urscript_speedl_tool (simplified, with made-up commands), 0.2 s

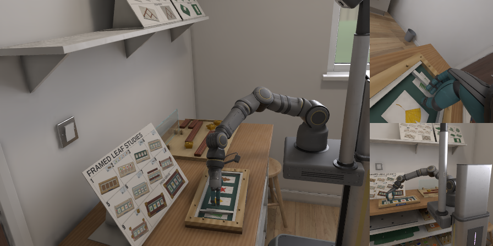R 69 658 908, 0 100 0, -26 0 -97, 18, tips 12 24 105, 18 54 106, 3 54 105. Base. Camera 702, -3 36 93, 100 7 0

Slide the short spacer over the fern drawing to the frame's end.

speedl(in_tool([-0.001, 0.001, 0.041, 0.00, 0.00, 0.00]), a=5)
rq_move(200)
set_thumb([0.000, 0.000, 0.000])
set_index([0.000, 0.000, 0.000])
set_middle([0.000, 0.000, 0.000])
set_base([0.000, 0.000, 0.00])
